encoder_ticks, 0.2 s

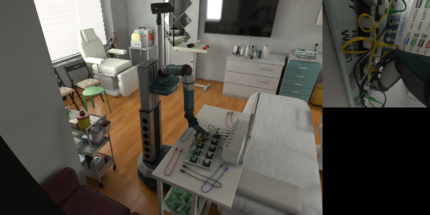R joints 37 66 109 -56 -65, 511 -372 898, 13 -78 -62, 99 16 1, 0, tips 17 36 106, 18 57 108, 7 45 62. Torso joints 798. Base. Camera 770 -1611 1915, -37 79 -49, 91 41 -3
2470,2795,3290,1415,1314,0,17,36,106,18,57,108,7,45,62,798,0,0,2048

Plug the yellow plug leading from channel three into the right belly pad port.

2471,2792,3293,1413,1311,0,18,41,104,19,50,104,7,45,62,798,0,0,2048
